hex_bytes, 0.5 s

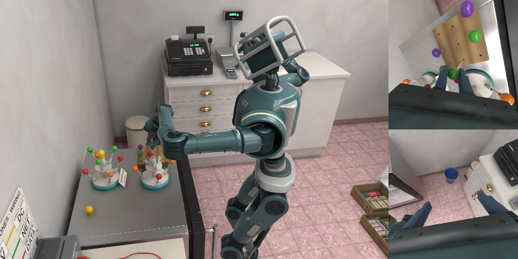R 253 594 1741, -63 75 22, 1 -27 96, 110. L -197 822 1188, -34 93 10, 84 35 -42, 24. Base. Camera 943, 0 53 85, 100 -1 0

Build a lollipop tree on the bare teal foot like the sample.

8008008008008008000007069DE56F96091389AD80800800800
